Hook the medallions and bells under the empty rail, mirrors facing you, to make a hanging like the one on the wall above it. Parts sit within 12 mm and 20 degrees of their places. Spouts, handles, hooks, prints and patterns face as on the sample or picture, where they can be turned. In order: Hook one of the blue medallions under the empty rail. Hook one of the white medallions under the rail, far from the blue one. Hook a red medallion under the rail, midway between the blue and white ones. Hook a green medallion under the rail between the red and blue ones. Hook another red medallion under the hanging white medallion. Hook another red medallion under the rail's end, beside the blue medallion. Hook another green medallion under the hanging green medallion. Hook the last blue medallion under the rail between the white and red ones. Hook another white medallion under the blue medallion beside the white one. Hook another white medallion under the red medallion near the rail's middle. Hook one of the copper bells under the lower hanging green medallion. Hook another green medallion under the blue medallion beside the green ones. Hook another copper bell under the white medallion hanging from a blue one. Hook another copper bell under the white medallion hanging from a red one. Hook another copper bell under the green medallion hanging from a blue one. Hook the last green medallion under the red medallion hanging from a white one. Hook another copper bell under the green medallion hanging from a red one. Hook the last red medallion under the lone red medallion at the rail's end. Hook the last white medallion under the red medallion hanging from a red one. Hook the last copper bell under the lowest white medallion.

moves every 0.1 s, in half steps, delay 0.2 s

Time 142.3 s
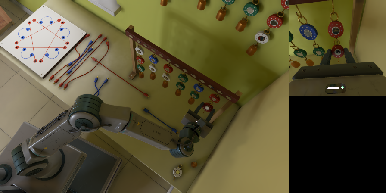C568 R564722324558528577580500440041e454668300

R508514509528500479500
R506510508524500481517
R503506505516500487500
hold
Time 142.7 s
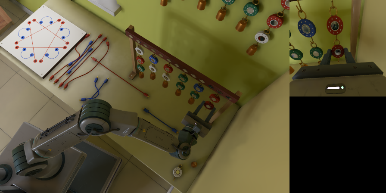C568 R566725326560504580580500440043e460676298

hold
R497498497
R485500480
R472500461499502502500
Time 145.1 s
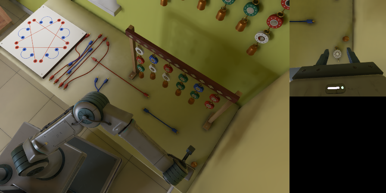C568 R538759265521597513584489448058e457676305

R490552474483498527500
R493544486490498518500
R497526495
R498508499499500502500
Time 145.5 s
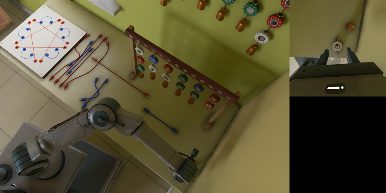C568 R536770260501600501587500450058e464688305

hold
hold
R500522500e506516505
R498544499
R500548500
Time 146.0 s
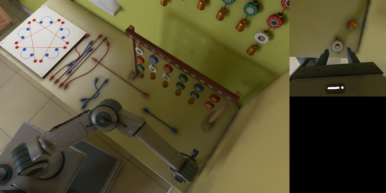C568 R536771259500600500587500450058e465690305

R500538500
R500524500
R500516500500500500480
hold
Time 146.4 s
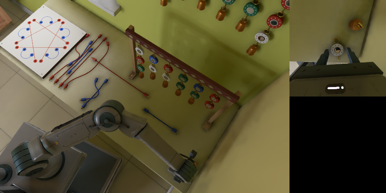C568 R536780259500600500587500450058e467694306

hold
hold
R499498502
R499486502500500500496
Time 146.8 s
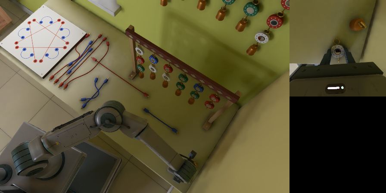C568 R536782259500600500587500450041e467695305

R500470503
R504450508504500493500
R509436520510502482500
R513430534513504472500
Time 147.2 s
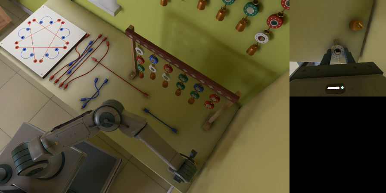C568 R536776260502600501587499450041e465691306

R516436547518506466500
R519444555522508464500
R522448558525508464500
R523452560528508466500e463450498
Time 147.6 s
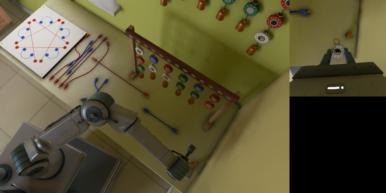C568 R540762270526596514583486446041e456676308

R524454564531508469500
R528456567534506471500
R528458570537504474500
R528464570539502478500
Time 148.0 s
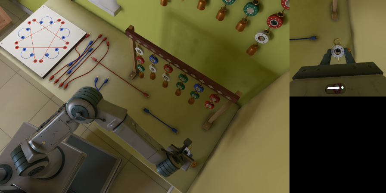C568 R545752283548582532575481437041e449667306

R529468571542498480500
R531470572542494483500
R532472571540490484500
R534480572540488484500
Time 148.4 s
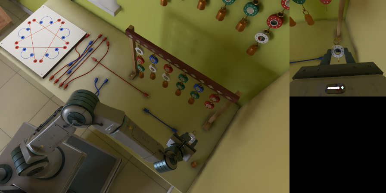C568 R551745299558561554574490433041e450665301

R537486572538486485500
R533494561530488489500
R527500546519492493500
R515502526508496496500
